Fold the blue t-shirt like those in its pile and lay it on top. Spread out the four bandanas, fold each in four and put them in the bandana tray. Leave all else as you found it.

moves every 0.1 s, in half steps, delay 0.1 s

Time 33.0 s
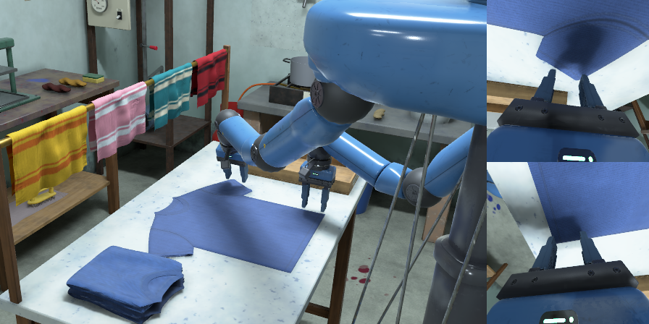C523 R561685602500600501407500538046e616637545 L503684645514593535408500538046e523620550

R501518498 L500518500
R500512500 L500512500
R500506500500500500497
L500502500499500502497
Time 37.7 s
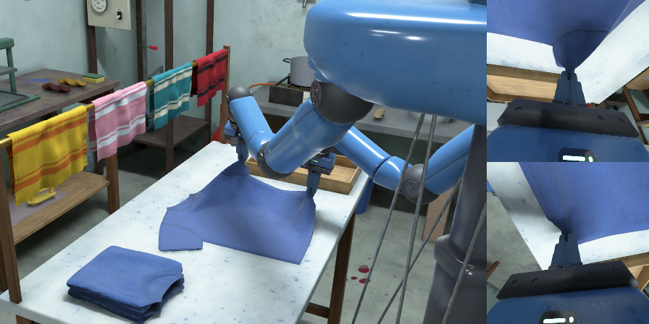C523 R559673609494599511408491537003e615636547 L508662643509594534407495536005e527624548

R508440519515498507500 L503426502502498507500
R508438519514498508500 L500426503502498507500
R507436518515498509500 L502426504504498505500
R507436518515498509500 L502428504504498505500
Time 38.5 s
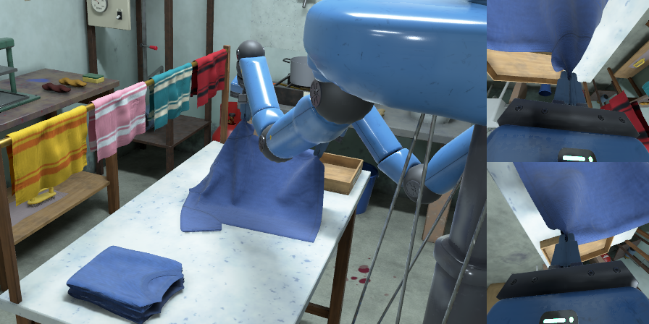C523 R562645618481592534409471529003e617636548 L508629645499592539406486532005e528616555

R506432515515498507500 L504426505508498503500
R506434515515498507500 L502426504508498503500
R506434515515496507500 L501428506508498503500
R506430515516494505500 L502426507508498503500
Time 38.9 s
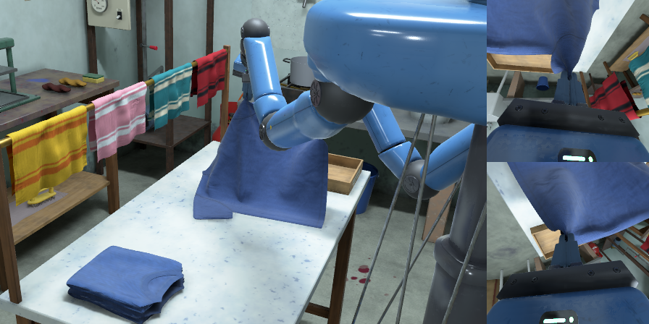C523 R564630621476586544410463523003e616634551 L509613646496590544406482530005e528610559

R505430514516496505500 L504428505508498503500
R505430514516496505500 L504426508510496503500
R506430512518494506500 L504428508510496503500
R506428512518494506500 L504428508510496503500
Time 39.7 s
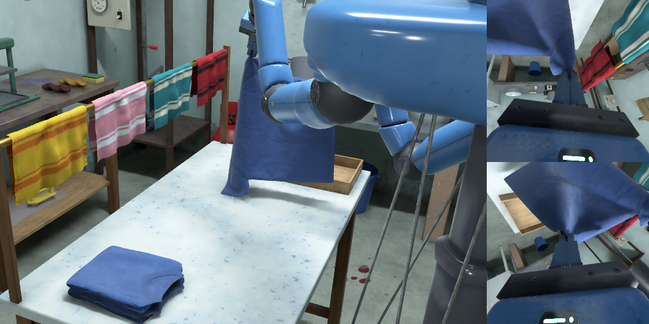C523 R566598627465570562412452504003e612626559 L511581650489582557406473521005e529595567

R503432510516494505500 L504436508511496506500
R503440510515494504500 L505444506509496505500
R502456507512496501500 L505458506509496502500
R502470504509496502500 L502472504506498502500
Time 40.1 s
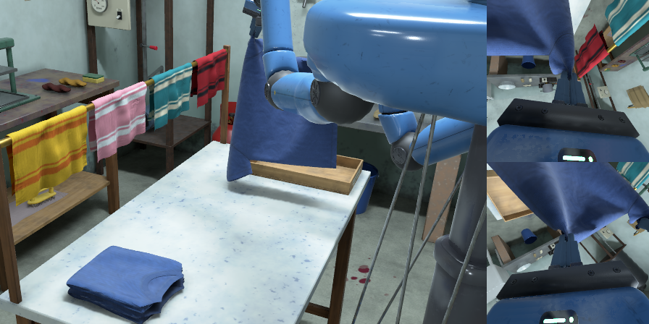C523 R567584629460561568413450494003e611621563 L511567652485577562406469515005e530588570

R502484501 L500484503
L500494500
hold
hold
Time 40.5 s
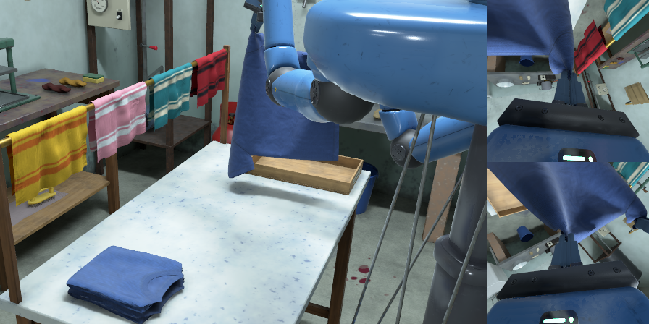C523 R567581630459559569414450492003e610620564 L512565652484576563406468514005e531586570

hold
hold
hold
hold
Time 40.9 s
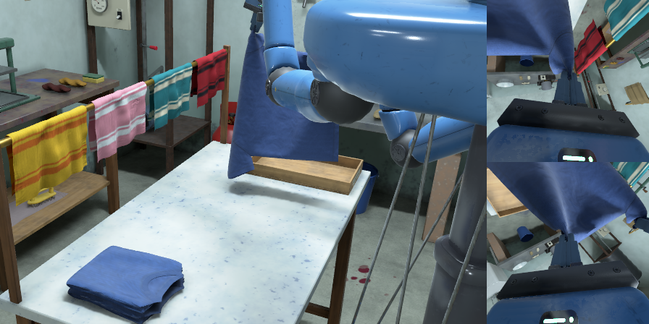C523 R567581630459559569414450492003e610620564 L512565652484576563406468514005e531586570

hold
hold
hold
hold
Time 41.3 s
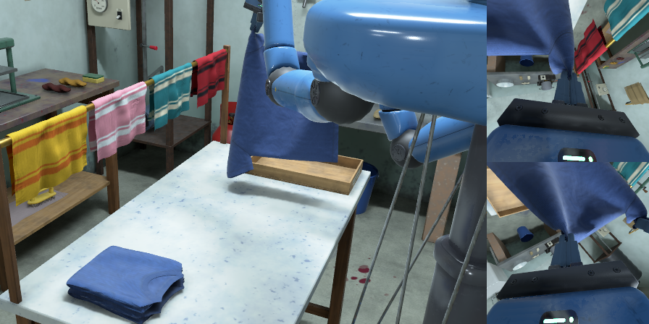C523 R567581630459559569414450492003e610620564 L512565652484576563406468514005e531586570

hold
hold
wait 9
R498506496499500502500 L498506496
R496518489496500502500 L496516489
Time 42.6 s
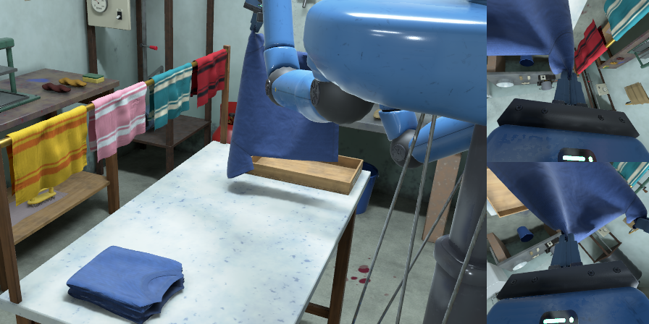C523 R567581630459559569414450492003e610620564 L512565652484576563406468514005e531586570

R493530482495500504500 L493526482
R491538478493498502500 L491534478
R489546471490498503500 L488542473
R487552467489500504500 L487546467
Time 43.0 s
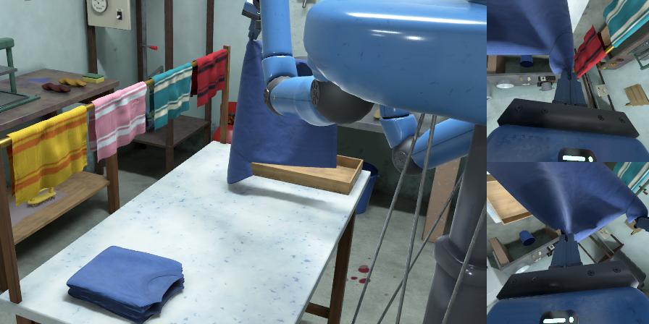C523 R565589626457562566415448494003e612626559 L510572648484576564406468514005e529595567

R485552463489502504500 L487548465
R485550461488500503500 L484548462
R485550461488500503500 L483548459501500498500
R483550457488502503500 L485548458503500500500
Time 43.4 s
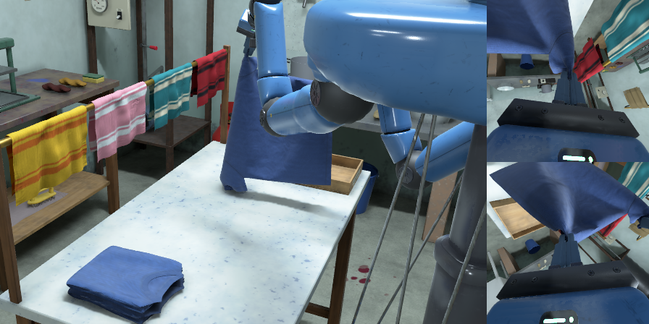C523 R562601618456566560416445499003e614632552 L506583640484575564406468514005e527607561

R481550455488502503500 L481548455
R483548454488502503500 L483548454501500498500
R483546454486502502500 L483548454501500498500
R483546454486500502500 L481548455503500500500
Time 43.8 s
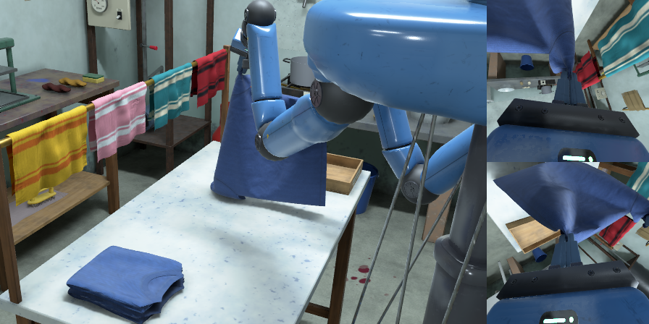C523 R558612608456571555418444506003e615637544 L503594630484574565406468513005e525620551

R483548454486500502500 L480546454
R480546454484502501500 L483544454501500498500
R481542455484502501500 L481544455501500498500
R483542457484502501500 L481544455
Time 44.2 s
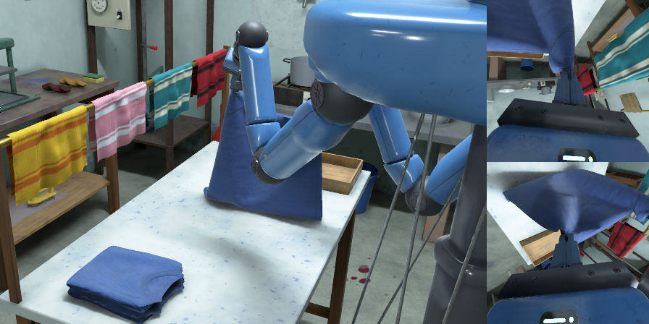C523 R554622597456577547418444513003e617641538 L498604620485573567406469513005e524630541

R483540457483502502500 L483542459501500498500
R486538459483500502500 L485538461
R487538462483500499500 L487538462
R487536465483500499500 L487536465
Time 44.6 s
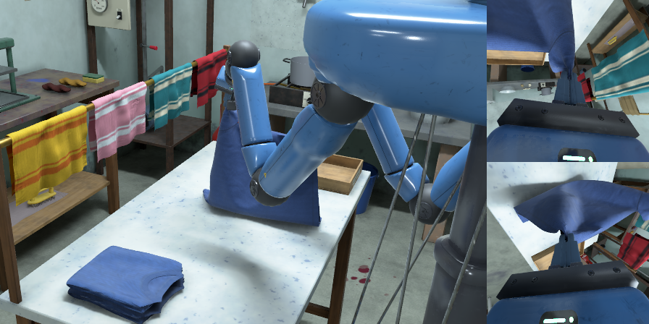C523 R550630589455581539419446520003e619643534 L495612612486573567406469513005e524636533

R486534466480500500500 L486534466
R486532469478500499500 L484532468497500500500
R488530470478500499500 L488532470
R489530469477500497500 L488530470496502499500
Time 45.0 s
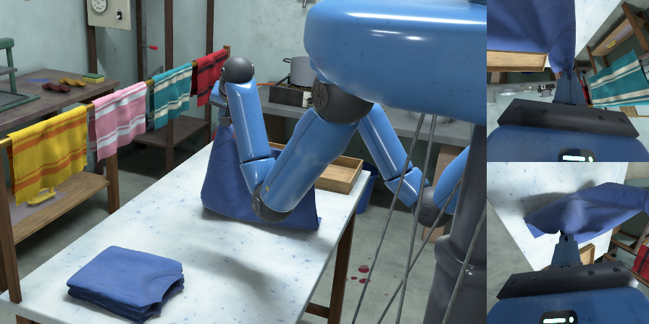C523 R547639581457587524418451529003e619644533 L491621604486573567406469513005e525642523

R489528469474500498500 L488528470496502499500
R488526470474500498500 L489528471496502499500
R488528473474500495500 L489528471496502499500
R490528474474500495500 L489528471493502500500
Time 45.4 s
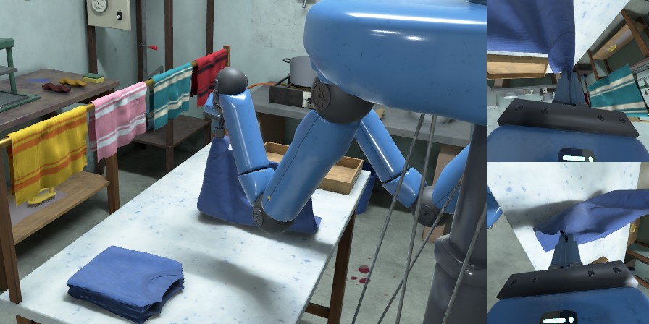C523 R544646574459591507417459538003e618643534 L489628597487575564406471516005e525645517

R489528471474498498500 L489528471493502500500
R489526471475498496500 L489528471494502498500
R489526471476498494500 L489528471494502498500
R489528471476496494500 L488528470493502500500
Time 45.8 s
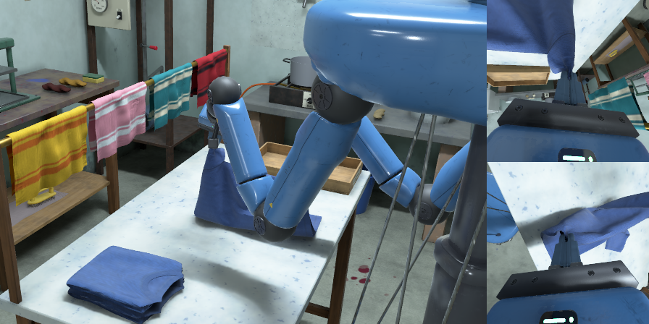C523 R542651569462592491415469543003e617643534 L487633592489578561406472518005e526647513

R489530471475496496500 L488528470493502500500
R489528471477496497500 L488528470493502500500
R489528471478494496500 L489530471493502500500
R489528471476494494500 L489528471493502500500
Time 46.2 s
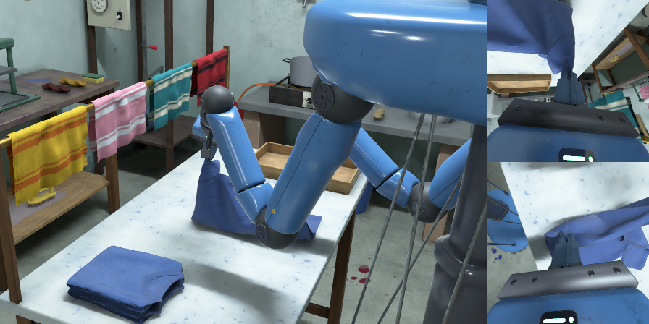C523 R539659561466589471413481545003e616642536 L483641584491582557406474522005e527649508

R489526471476494494500 L489528471493502500500
R489526471478494496500 L488528470491502498500
R489528471478492496500 L489528471491502498500
R489528471478492496500 L488526473490502500500
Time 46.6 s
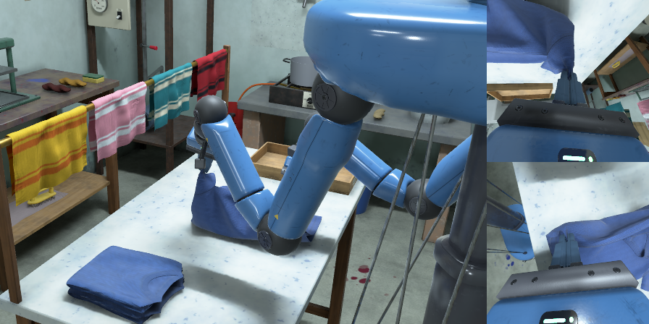C523 R537664556471585456410491543003e615640536 L481646578492585553406476525005e528650505

R490524474481492495500 L490524474490502500500
R491520478484492498500 L491522478491502498500
R495514484487494497500 L495516484494500498500
R496510489491496498500 L496510489496500499500
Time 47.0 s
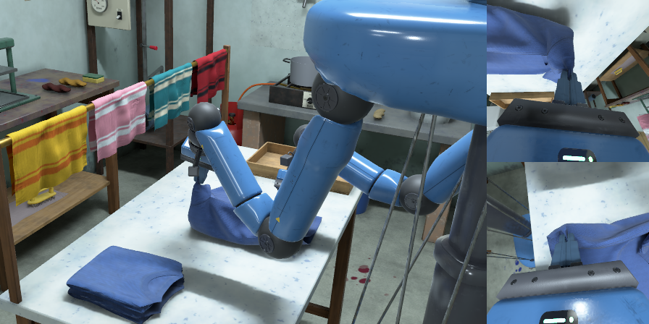C523 R534670550476578442407500537003e612638538 L479652573494588547406479528005e528650503

R496504495496498499500
hold
hold
hold
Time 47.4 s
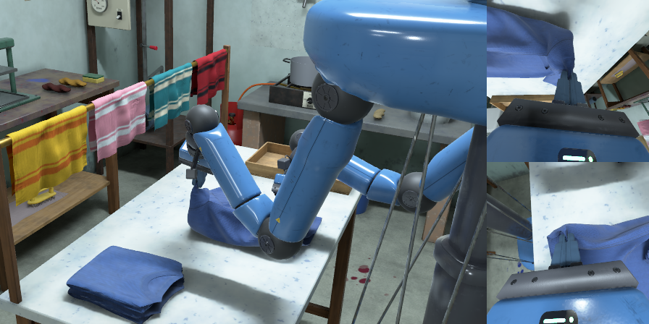C523 R534671549478575438407502536003e611637539 L478654572494589545406480528005e528650503

hold
R501500498 L496504492
R499502494497500500500 L494508485
R498502493494500501500 L490514477498502499500
R496502492494500501500 L485518471
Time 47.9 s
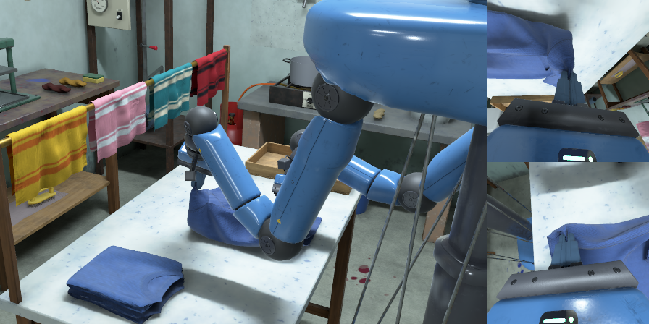C523 R534672548478575437407502536003e611638538 L478654570494589545406480528005e529651502

R496502489494500501500 L482524464496502499500
R497504488493500502500 L482528461
R496504489493502502500 L481530460497500498500
R496502489495502504500 L482530461495500496500
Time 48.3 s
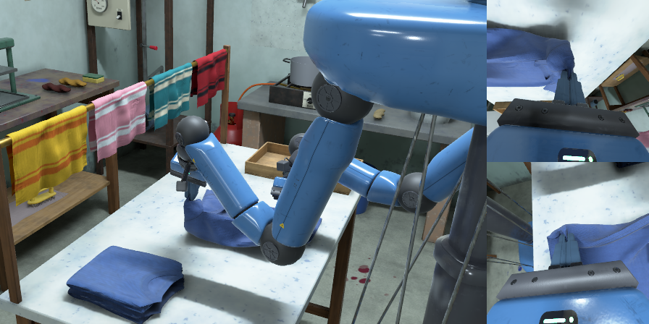C523 R533673546477572434407503535003e611638538 L474660562496590543407481530005e530652498

R497504490495500504500 L482530461
R497504490493500502500 L482532461496502499500
R496502492493500502500 L484532462497502498500
R496504492494500501500 L484532462497502498500
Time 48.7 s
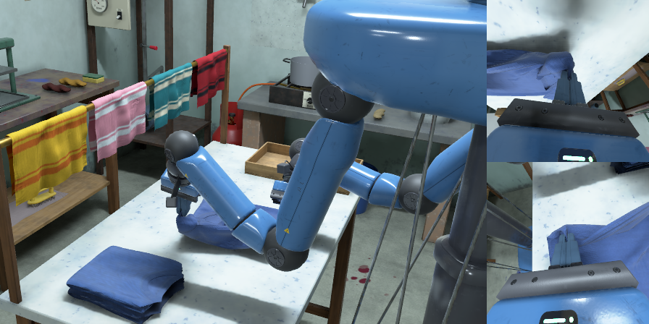C523 R532674544475567431407502536003e611638538 L469668553498591540406484532005e531652494

R497504490496500502500 L482534464495502496500
R497502490496500502500 L482536464
R496502492494500501500 L484536465496500499500
R498504493494500501500 L486534466496502499500
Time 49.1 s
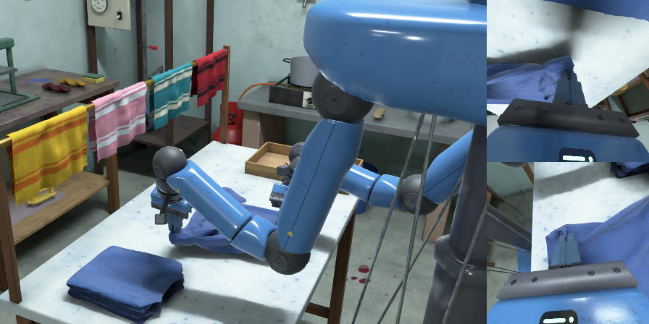C523 R531674542474565429407502536003e611638537 L466675546501592539406487533005e532653492

R499504494496500502500 L486532469497502498500
R499502494 L488530473497500498500
R498502496497500500500 L490522480
R500502497 L495514486497500500500
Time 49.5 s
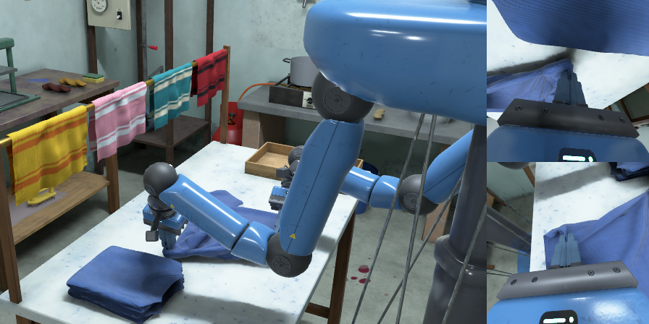C523 R530675541473562427407502536003e611638537 L463682539503593536407489534005e532653490

R501500498 L499508492
hold
hold
hold
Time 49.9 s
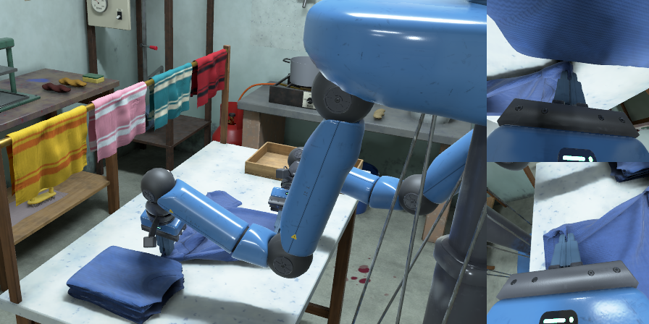C523 R530675540473562426407502536003e611638537 L462684537503594535407490534005e532653490

hold
L498498499500500500508
hold
L500500500
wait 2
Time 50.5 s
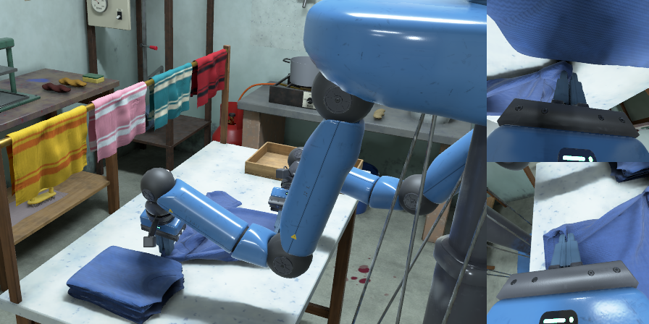C523 R530675540473562426407502536003e611638537 L462684537503593535406490534013e532653490

hold
L500498500500502500514
L500494500
L500492500500500500513
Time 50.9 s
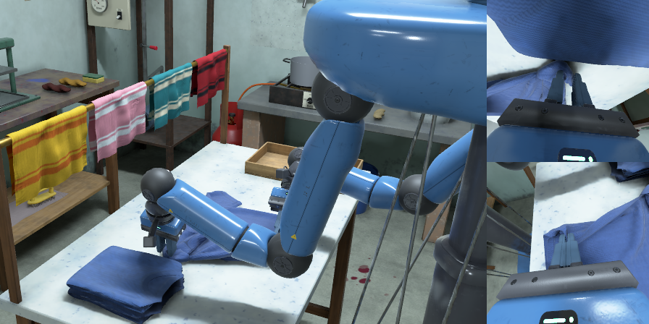C523 R530675540473562426407502536003e611638537 L462684537503594535407490535027e532653490

L500492500
L500492500
L500492500
L500494500
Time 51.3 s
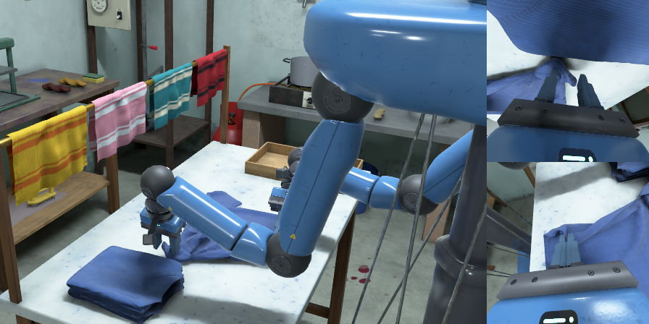C523 R530675540473562426407502536003e611638537 L462682537503594535407490535040e531653490

L500496500
hold
hold
L500490500
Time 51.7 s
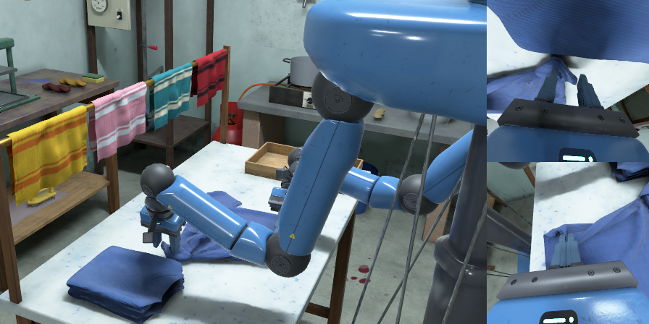C523 R530675540473562426407502536003e611638537 L462682537503594535407490535040e531653490

L502476501503498500500
L503464502506498502500
L502456504506500502500
L504456508504500501500
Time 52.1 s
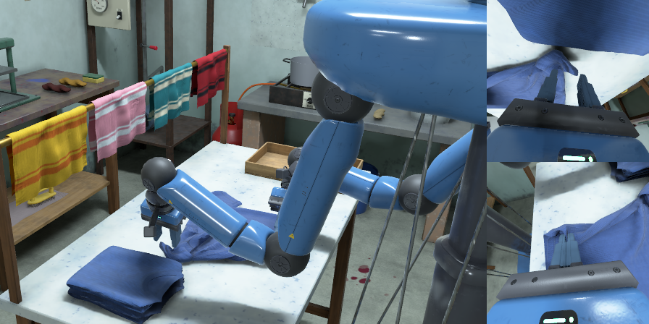C523 R530675540473562426407502536003e611638537 L462676537502593538406488533040e531653490

L505462514
L508474519502500501500
L511482521
L516486528
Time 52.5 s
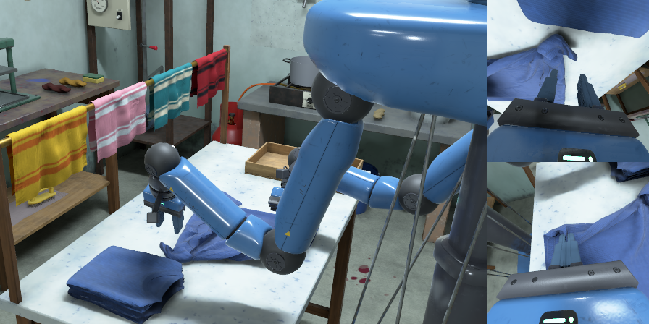C523 R530675540473562426407502536003e611638537 L464669541501592540407487533040e529652491

L520486536
L525488542499498502500
L529492548
L533494556500500503500
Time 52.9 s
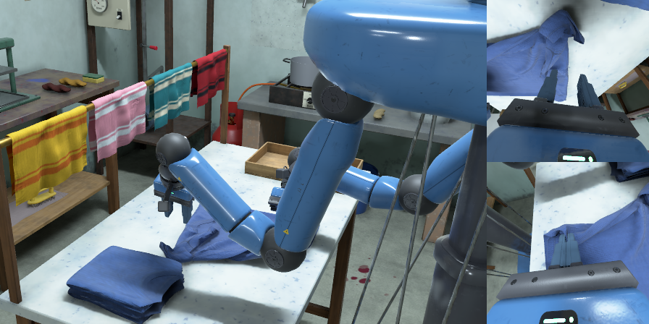C523 R530675540473562426407502536003e611638537 L469666549500592539406486532040e529652494

L535494560499500504500
L534494557
L531496552499500502500
L524498541
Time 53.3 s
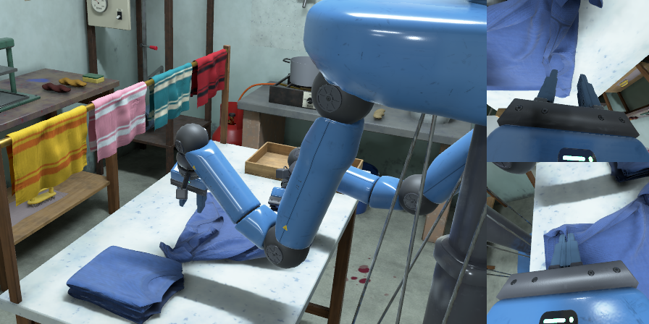C523 R530675540473562426407502536003e611638537 L476665562498593538407484532040e531652497

L516498528502498501500
L509500515
L503500502500500500500
hold
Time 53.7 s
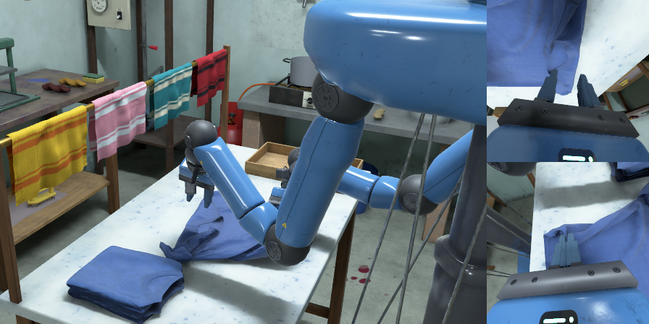C523 R530675540473562426407502536003e611638537 L479665567497593538407484532040e532652499

hold
L505504496497502500500
L512508491493502500500
L517514485487502500500
L520520480483502499500
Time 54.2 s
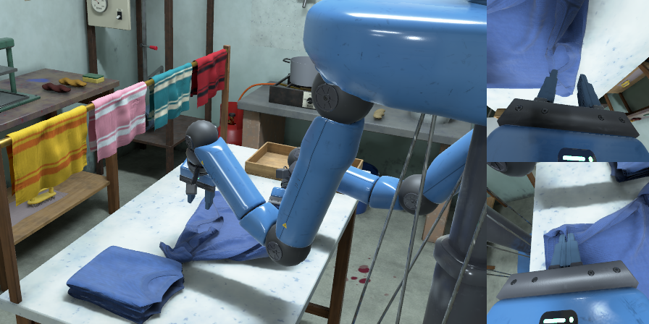C523 R530675540473562426407502536003e611638537 L480666566497594535407485533040e532652499

L523526480481502498500
L523532480484502498500
L518536483488502499500
L513536487493500500500
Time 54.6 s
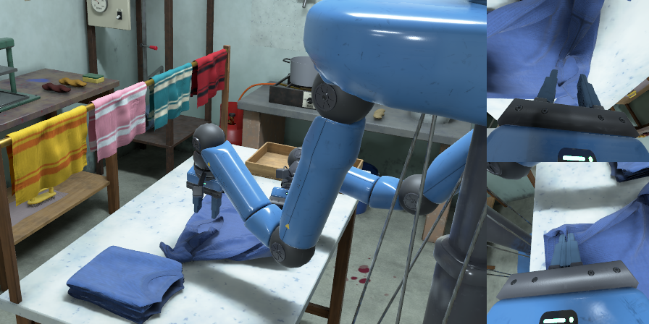C523 R530675540473562426407502536003e611638537 L485672562498597523407490536040e535653498

L509538492
L505540494
L504538495
L502534497
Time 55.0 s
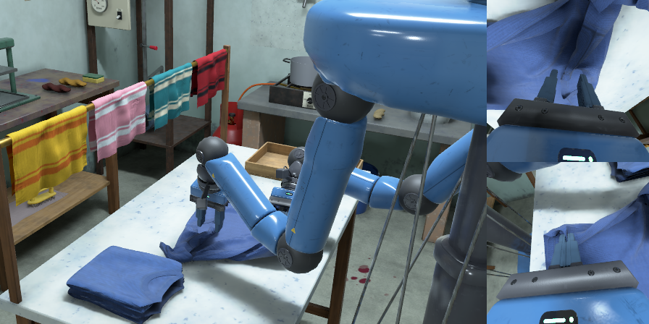C523 R530675540473562426407502536003e611638537 L487680560499598520407491536040e539654494

L501524498
L500516500
L500510500499500502497
L500504500499500502508
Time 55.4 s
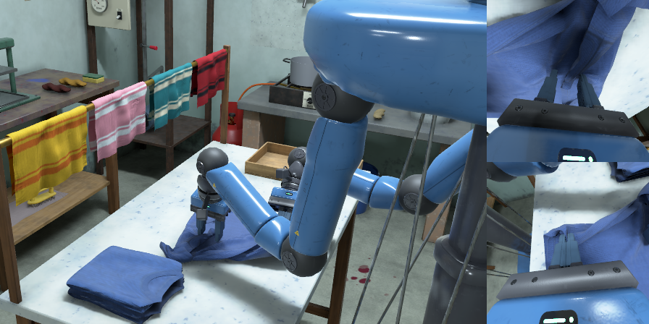C523 R530675540473562426407502536003e611638537 L487686559499598520407491536040e540654493

hold
L501498498
hold
hold
